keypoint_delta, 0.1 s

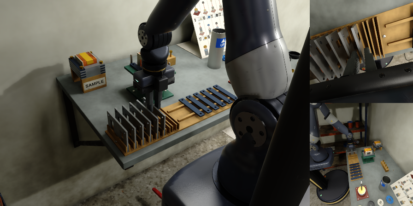R 4 489 680, 0 100 0, 83 0 56, 16. Base. Camera 566, 1 58 82, 100 -1 0

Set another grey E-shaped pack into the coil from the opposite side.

R500500500514499509487499491 B500500500
